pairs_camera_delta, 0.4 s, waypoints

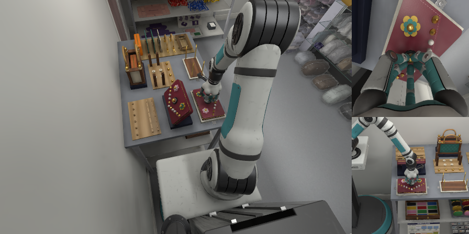R 196 -112 932, 0 50 87, 98 18 -11, 15, tips 0 -16 146, 14 -5 145, 9 12 145, -9 13 145, -14 -4 145. Base. Head -12 60. Camera 825, 0 -50 -87

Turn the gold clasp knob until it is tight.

position x=-1 y=+4 z=+6 rotation rx=+0.0 ry=-6.7 rz=-10.8 grip=+8 thumb thumb_x=+0 thumb_y=-3 thumb_z=+1 index index_x=+4 index_y=-1 index_z=+1 middle middle_x=+3 middle_y=+4 middle_z=+1 ring ring_x=-2 ring_y=+3 ring_z=+1 little little_x=-5 little_y=-1 little_z=+1 | base forward=+0 left=+0 turn_left=+0.0
